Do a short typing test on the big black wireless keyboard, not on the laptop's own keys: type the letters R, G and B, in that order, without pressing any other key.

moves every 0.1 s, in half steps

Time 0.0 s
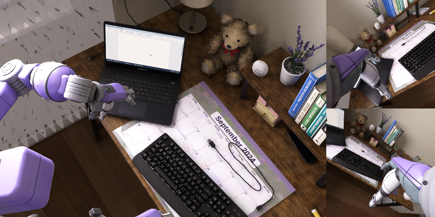C560 R498784319500600500584500555096t515488623i521606624m504606625r487607622e445739238 L472801422500600500416500445096t515512623i521394624m504394625r487393622e390784441

hold
Lt507496501i500497499m500499500
Lt537473501i501491496m500491499r500496499
Lt557443487i503475486m500478495r498487495
Lt549419467i505470479m500461483r496472485
Lt510413453i505473478m500465479r496470480
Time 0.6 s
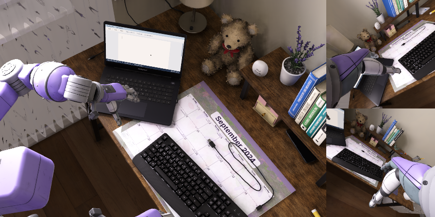C560 R498784320500600500584500555096t515488623i521606624m504606625r487607622e445739238 L472801422500600500416500445073t574459612i524373613m504369620r486378616e390784441

Lt486440464i503484485
Lt479470483i501495495m500492492
Lt487491496i499501501m500499499
Lt495505505i493526520m500521515r500510509
Lt493521511i490558527m500575519r502552520
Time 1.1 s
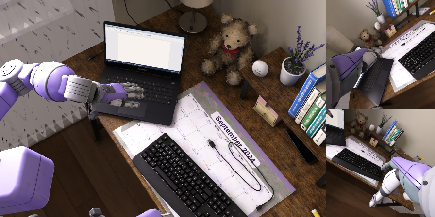C560 R498784320500600500584500555096t515488623i521606624m504606625r487607622e445739238 L472801422500600500416500445025t557400578i524366607m504353608r483360602e390784441

Lt484535511i493579519m502601484r505591497
Lt472543501i497561506m502578454r506585458
Lt474535495i500533497m503533455r505546448
Lt481524494i500511498
Lt492509497m500501494
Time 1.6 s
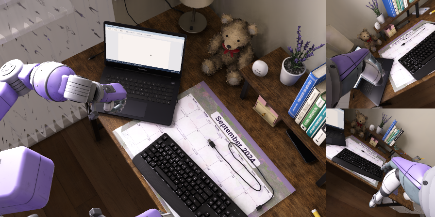C560 R498784320500600500584500555096t515488623i521606624m504606625r487607622e445739238 L472801422500600500416500445000t526451583i516447626m506456576r490460569e390784441

Lt496503497i500501500m500500498r500500497
L510506494500502498500t498502498i501505499
L525514485502504496500
L543524476504506492500
L562534465505510488500
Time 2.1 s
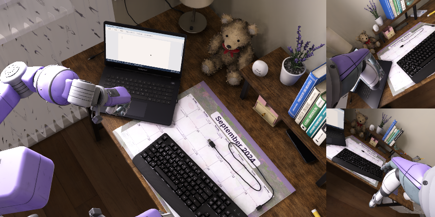C560 R498784319500600500584500555096t515488623i521606624m504606625r487607622e445739238 L475803420502600501415502447000t521455580i517451625m506456574r490460566e394786440

L572544458507512486500
L576548454507514484500
L578554454507514484500
L576554456507514484500e535530470
L574560456507514482500e532532468
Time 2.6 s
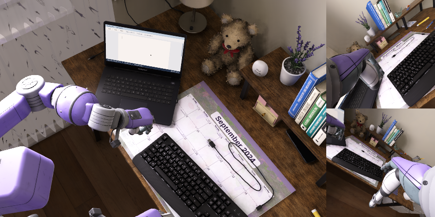C560 R498784320500600500584500555096t515488623i521606624m504606625r487607622e445739238 L498817408517598507410518459000t521456580i517452625m506456574r490460566e404794432

L570562458507514482500e530538466
L566570461507514482500e528544465
L560574465507514484500e520546467
L545570474505512486500e513544473
L527562483503510488500e501538484
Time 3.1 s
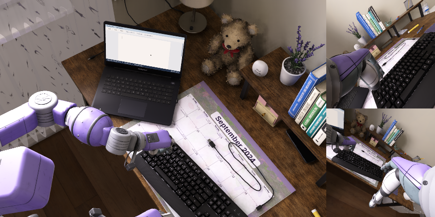C560 R498784319500600500584500555096t515488623i521606624m504606625r487607622e445739238 L515835398531595509410532472000t521456580i517452625m506456574r490460566e411805423

L514546491503506490500
L506532496502504494500
L502518498
hold
L500500500500500498500
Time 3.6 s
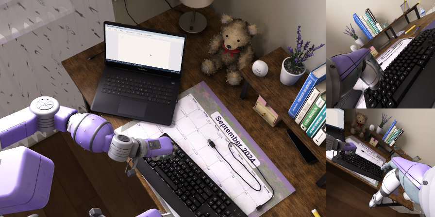C560 R498784319500600500584500555096t515488623i521606624m504606625r487607622e445739238 L517842397535593510410537475000t521456580i517452625m506456574r490460566e410810422

L500500500
hold
hold
L500510502
L498528506
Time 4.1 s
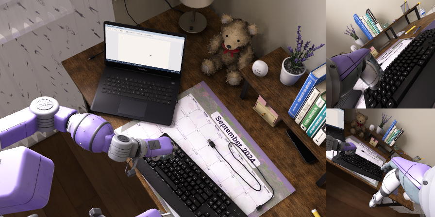C560 R498784319500600500584500555096t515488623i521606624m504606625r487607622e445739238 L517843397536593510411537475000t521456580i517452625m506456574r490460566e410810422

L498538506
L500538504
L500528500
L500516500
L500494500i500502500
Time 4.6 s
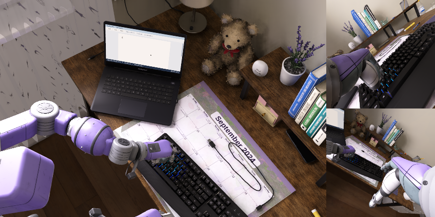C560 R498784319500600500584500555096t515488623i521606624m504606625r487607622e445739238 L517850398536593510411538475000t521456580i517452625m506456574r490460566e409814421

L500474500
L501470482i500501500e510480499
L502484454
L502498452
L501502478i500499500
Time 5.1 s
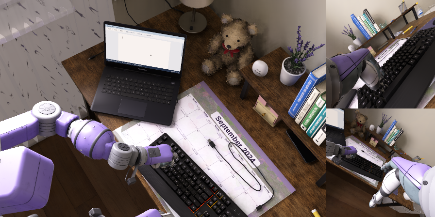C560 R498784319500600500584500555096t515488623i521606624m504606625r487607622e445739238 L517846392536593510411538476000t521456580i517453624m506456574r490460566e412813419

hold
hold
L500502500i500501500
L500518500i500502500
L500532500i500501500
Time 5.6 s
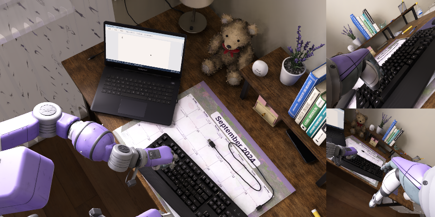C560 R498784319500600500584500555096t515488623i521606624m504606625r487607622e445739238 L517848390536593510411537475000t521456580i517453624m506456574r490460566e412814418

L500526500i500499500
hold
L500484500
L500468496
L493472480
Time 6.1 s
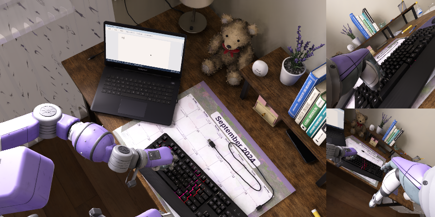C560 R498784320500600500584500555096t515488623i521606624m504606625r487607622e445739238 L517848390536593510411538475000t521456580i518454624m506456574r490460566e412814418

L486488467e506496498
L489498475
Li500498501
hold
hold
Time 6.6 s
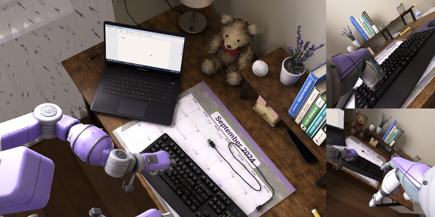C560 R498784320500600500584500555096t515488623i521606624m504606625r487607622e445739238 L515846386536593510411538475000t521456580i518453624m506456574r490460566e412814417

L502520500
L502536502
L502530500
L500510500
L500484500i499500500
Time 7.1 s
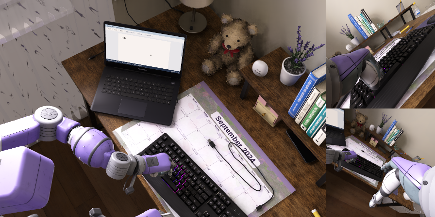C560 R498784319500600500584500555096t515488623i521606624m504606625r487607622e445739238 L515851386536593510411538475000t521456580i518452625m506456574r490460566e412816416

L500468500
L500472500
hold
hold
hold
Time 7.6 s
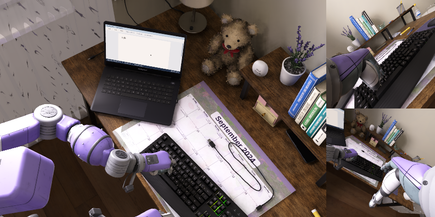C560 R498784319500600500584500555096t515488623i521606624m504606625r487607622e445739238 L515847386536593510411537475000t521456580i517452625m506456574r490460566e412814417

L500478502500498504500
L498454504498496506500e510466505
L490430508497494510500e513452511
L483416517495492512500e511446513
L473406523495490514500e505442518
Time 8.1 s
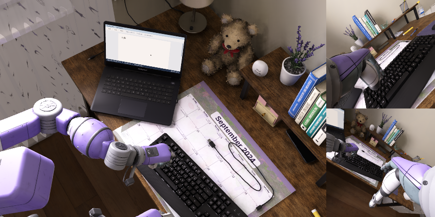C560 R498784319500600500584500555096t515488623i521606624m504606625r487607622e445739238 L513833388530595509410531470000t521456580i517452625m506456574r490460566e414805419

L464406532495490516500e499442520
L458414538495490516500e491448524
L456424540495490514500e487454525
L460438536497492512500e487460521
L467452530497494510500
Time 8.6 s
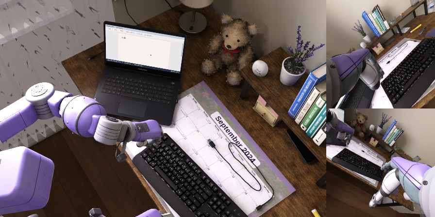C560 R498784319500600500584500555096t515488623i521606624m504606625r487607622e445739238 L502811397517598506410518461000t521456580i517452625m506456574r490460566e412792425

L477470521498496508500
L487484511
L494492506500498502500
L498498502
hold
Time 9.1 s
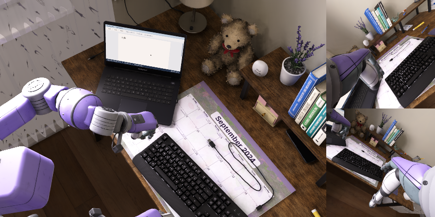C560 R498784320500600500584500555096t515488623i521606624m504606625r487607622e445739238 L498806400513599506410514459000t521456580i517452625m506456574r490460566e411789427

hold
hold
hold
hold
hold
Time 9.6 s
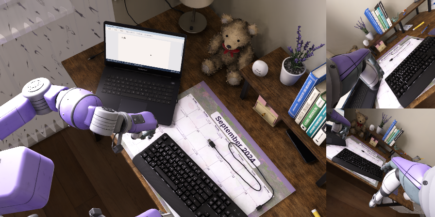C560 R498784319500600500584500555096t515488623i521606624m504606625r487607622e445739238 L498806400513599506410514459000t521456580i517452625m506456574r490460566e411789427

hold
hold
hold
hold
hold
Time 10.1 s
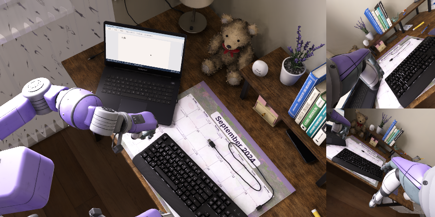C560 R498784319500600500584500555096t515488623i521606624m504606625r487607622e445739238 L498806400513599506410514459000t521456580i517452625m506456574r490460566e411789427

hold
hold
hold
hold
hold
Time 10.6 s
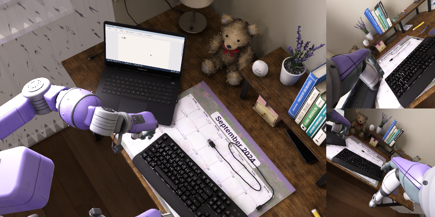C560 R498784319500600500584500555096t515488623i521606624m504606625r487607622e445739238 L498806400513599506410514459000t521456580i517452625m506456574r490460566e411789427

done
